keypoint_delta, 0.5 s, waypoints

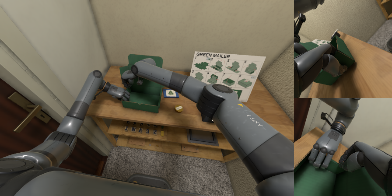R -126 504 526, -13 99 11, -93 -16 32, 0, tips 17 42 123, 24 53 125, 6 53 124, -13 51 121. L -151 580 459, 31 94 13, -92 27 27, 4, tips 17 -38 122, 25 -58 124, 6 -58 123, -14 -59 120. Base. Head 8 50. Camera 615, 0 77 64, 100 0 0

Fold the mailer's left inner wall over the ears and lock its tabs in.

R500502500500500500500500501t500505498i500497499m500498500r500500500 L500499500506499498498502501t505473487i499516493m500508496r500504498 B500500500 E501500
